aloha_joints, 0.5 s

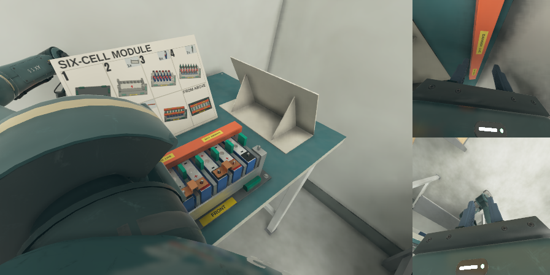R joints 122 73 -115 126 -79 89 -99, 350 -299 108, 0 0 -100, -50 -87 0, 29. L joints 90 124 -96 66 -65 57 -72, 134 809 61, 51 23 -83, 2 96 27, 53. Torso joints 331. Base. Head 55 42. Camera 77 68 425, 43 61 -67, 82 -57 0
[1.576, 2.172, -1.683, 1.147, -1.143, 1.002, -1.252, 0.49, 2.128, 1.276, -2.007, 2.200, -1.386, 1.559, -1.733, 0.27, 0.331, 0.000, 0.000, 0.000, 0.959, 0.736]

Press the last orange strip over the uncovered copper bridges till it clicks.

[1.650, 2.176, -1.788, 1.138, -1.146, 0.949, -1.279, 0.49, 2.136, 1.275, -2.010, 2.200, -1.381, 1.563, -1.734, 0.27, 0.329, 0.000, 0.000, 0.000, 0.957, 0.736]
